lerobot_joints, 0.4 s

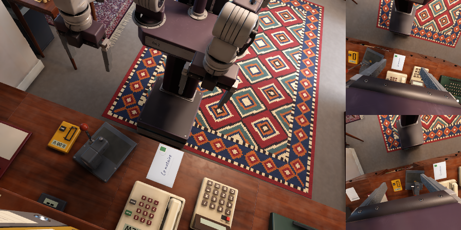R joints 5 23 68 0 89 -5, 454 -225 379, 0 0 -100, 0 100 0, 110. L joints -9 24 62 0 94 9, 452 128 398, 0 0 -100, 0 100 0, 110. Torso joints 667. Camera 822 94 948, -45 -4 -89, -33 94 13
{"right_j1.pos": 5.5, "right_j2.pos": 23.0, "right_j3.pos": 67.6, "right_j4.pos": 0.0, "right_j5.pos": 89.4, "right_j6.pos": -5.4, "right_grip.pos": 100, "left_j1.pos": -8.6, "left_j2.pos": 24.1, "left_j3.pos": 61.5, "left_j4.pos": 0.0, "left_j5.pos": 94.4, "left_j6.pos": 8.5, "left_grip.pos": 100, "t1.pos": 666.9}

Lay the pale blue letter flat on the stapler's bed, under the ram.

{"right_j1.pos": 5.5, "right_j2.pos": 23.1, "right_j3.pos": 66.3, "right_j4.pos": 0.0, "right_j5.pos": 90.6, "right_j6.pos": -5.5, "right_grip.pos": 100, "left_j1.pos": -8.6, "left_j2.pos": 24.4, "left_j3.pos": 60.1, "left_j4.pos": 0.0, "left_j5.pos": 95.6, "left_j6.pos": 8.5, "left_grip.pos": 100, "t1.pos": 624.2}
